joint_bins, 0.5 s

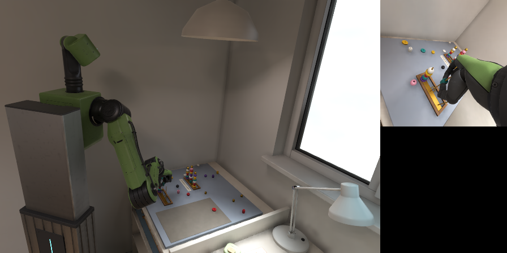R joints -33 32 126 -58 43, 326 -297 860, 4 -3 -100, 96 -29 5, 4, tips 18 33 106, 19 58 109, 7 44 66, -10 41 59. Torso joints 795. Base. Camera -734 -671 1624, 92 21 -33, 25 -97 7

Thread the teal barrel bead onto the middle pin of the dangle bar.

130 119 113 143 116 0 127 127 128 128 128 127 128 128 128 128 128 128 128 128 128 128
